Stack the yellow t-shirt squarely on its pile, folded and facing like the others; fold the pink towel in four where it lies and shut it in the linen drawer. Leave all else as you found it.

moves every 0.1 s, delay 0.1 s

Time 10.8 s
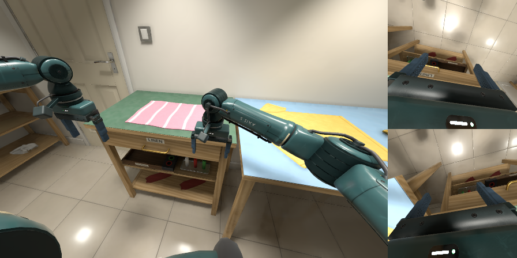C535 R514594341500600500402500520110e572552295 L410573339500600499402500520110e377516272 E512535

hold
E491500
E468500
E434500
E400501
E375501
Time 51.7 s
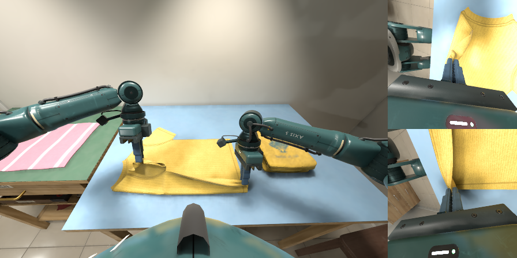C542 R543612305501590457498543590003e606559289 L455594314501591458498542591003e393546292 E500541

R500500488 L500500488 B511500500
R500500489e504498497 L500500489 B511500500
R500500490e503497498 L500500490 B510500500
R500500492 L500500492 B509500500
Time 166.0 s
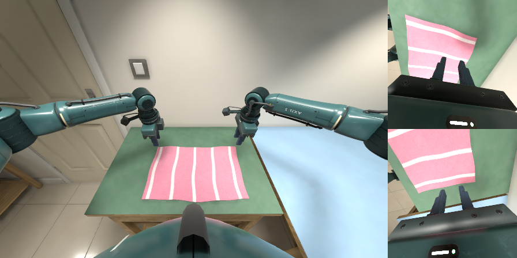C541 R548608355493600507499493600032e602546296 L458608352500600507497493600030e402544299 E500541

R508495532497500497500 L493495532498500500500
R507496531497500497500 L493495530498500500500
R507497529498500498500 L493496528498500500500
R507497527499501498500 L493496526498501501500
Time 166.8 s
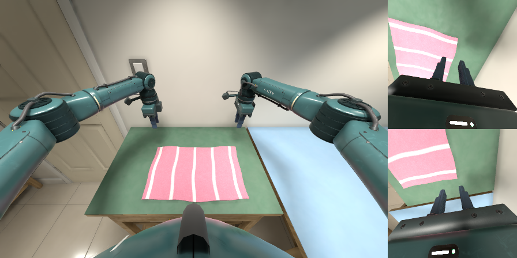C542 R554605380499600500499500600032e576544308 L452605376500600499499501600030e423544308 E500541

L500500500
hold
hold
R500503500e500503500 L500504500e500501501
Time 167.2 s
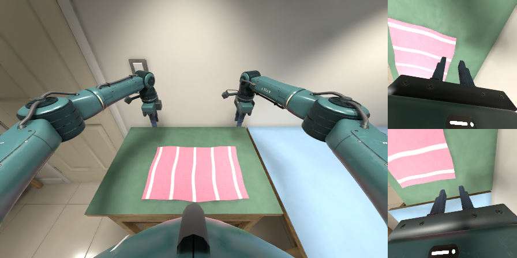C541 R554605380500600500499500600032e575544308 L452605377500600500499500600030e423544308 E500541

R500509500e500509500 L500510500e500506500
R500517500e500516500 L500516500e500514500
R500523500e500521500 L500522500e500521501
R500527500e500524500 L500527500e501526501
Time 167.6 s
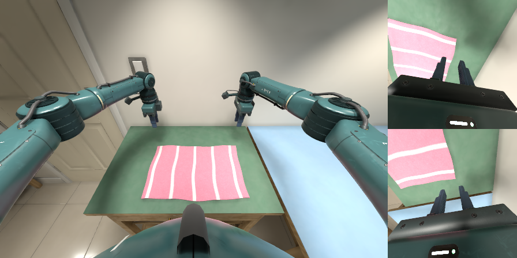C541 R554606380500600500499500600032e575546308 L452605377500600500499500600030e423545308 E500541

R500526500e499524500 L500526500e501526501
R500522500e499521500 L500522500e500522501
R500519500e500519500 L500519500e500519501
R500519500e500519500 L500519500e500518500
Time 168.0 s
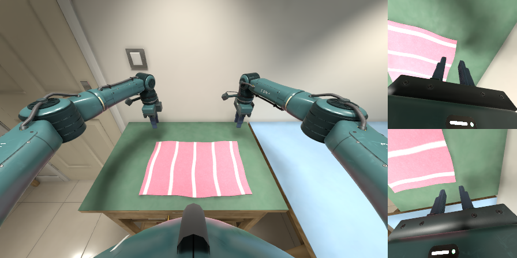C542 R554607380500600500499500600032e575545308 L452607377500600500499500600030e423545308 E500541

R500518500e500519500 L500518500e500518500
R500516500e500517500 L500516500e500516501
R500516500e500517500 L500516500e500516500
R500516500e500517500 L500516500e500517501
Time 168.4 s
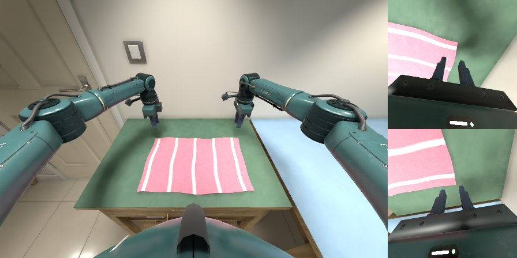C542 R554607380500600500499500600032e575546308 L452607377500600500499500600030e423545308 E500541

R500517500e500516500 L500516500e500517500
R500517500e500516500 L500517500e500516500
R500517500e500517500 L500518500e500517500
R500517500e500517500 L500517500e500517500
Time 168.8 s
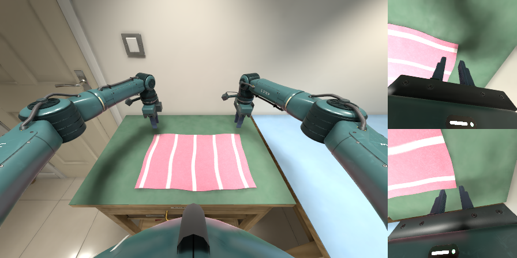C542 R554607380500600500499500600032e575545308 L452607377500600500499500600030e423545308 E500541

R500516500e500516500 L501515500e500516500
R500516500e500516500 L500515500e500516500
R500513500e501515500 L500513500e500515500
R500507500e501510500 L500507500e499510501
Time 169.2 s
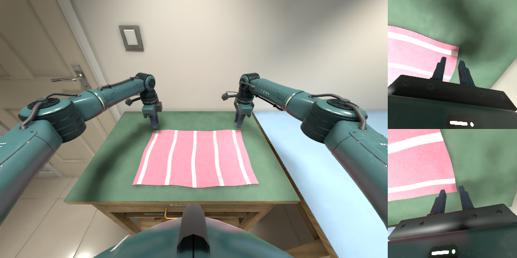C542 R554607380500600500499500600032e575546308 L452607377500600500499500600030e423545308 E500541

L500502500
R500499500
hold
hold
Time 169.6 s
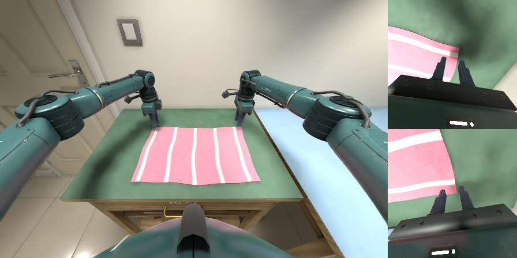C541 R554604380500600500499500600032e576544308 L452604377500600500499500600030e423543308 E500541

R500504499 L500505499
R500507498 L500508499
R501510498 L499510499
R502511498 L500510499
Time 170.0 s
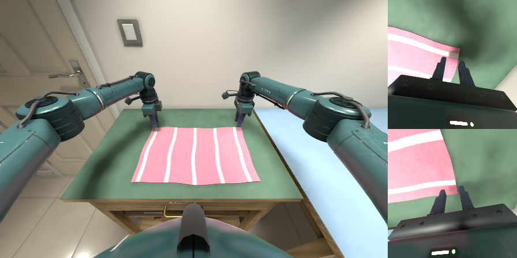C541 R554606380500600500499500600032e576544308 L452606376500600500499500600030e423544308 E500541

R502511497 L500511498
R502511496 L500512498
R501510497 L499511499
R501509498 L500509499500501500500
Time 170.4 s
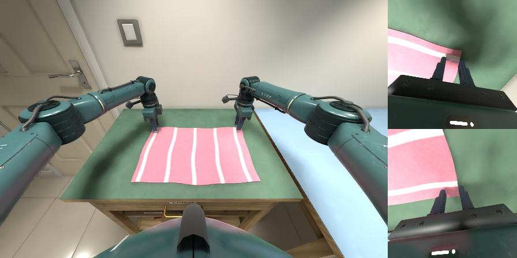C542 R555611378500600500499500600032e578547307 L452611376500600500499500600030e422547307 E500541

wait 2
R500500500
hold
L500501500
R500502500 L500502500
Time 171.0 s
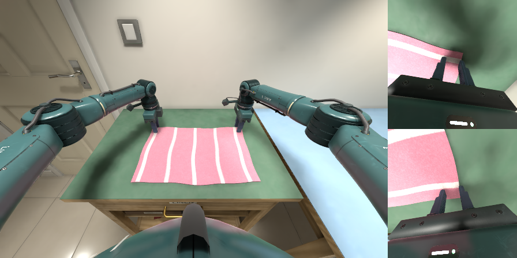C542 R555613378500600500499500600032e578548307 L452613376500600500500500600030e422547307 E500541

R500503500 L500503500
R500504500 L500503500
R500504500500500500497 L500504500
R500504500 L500504500
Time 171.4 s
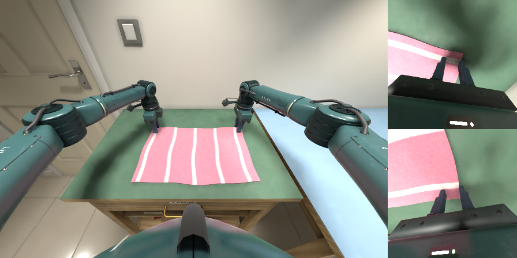C541 R555614378500600500499500600031e578548307 L452614376500600500500500600030e423548307 E500541

R500504500500500500496 L500504500500500501496
L500504500
R500504500 L500504500500500500497
hold
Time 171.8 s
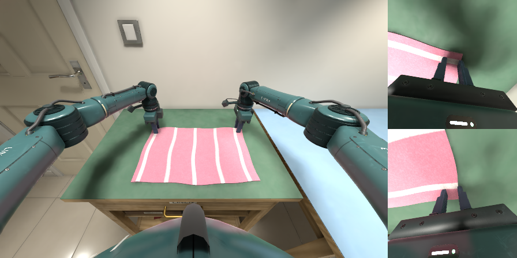C541 R555614378500600500499500600025e578548308 L452615376499600500500500600025e423548307 E500541

R500504500500500500496 L499504501500500500497
hold
R500505501500501500495 L499504501500500500494
hold
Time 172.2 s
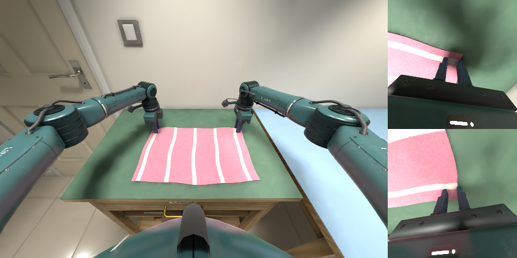C541 R555614378500600500499500600019e578548308 L452615376500600500500500600018e423549308 E500541

R500505500499500500493 L499504501500499500494
R500504500
R501504500500500500495 L499505501500500500493
L499504501500500500493
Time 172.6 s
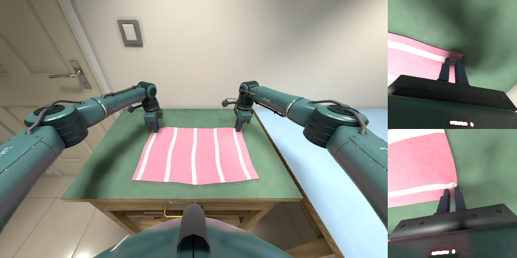C541 R555614378500600500499500600008e578548308 L452615376500600500499500600008e423549308 E500541

hold
R501505501 L499504500500500501505
L499504500500500501495
hold
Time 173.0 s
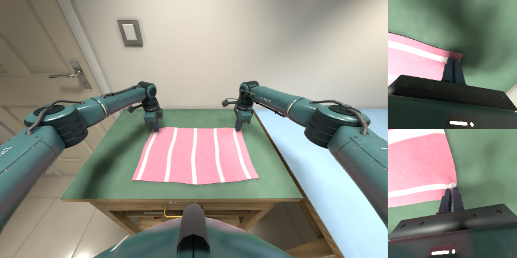C541 R555614378500600500499500600006e578548308 L452615376500600500499500600005e423549307 E500541

R501504500 L499504501499500500500
hold
hold
L499505500
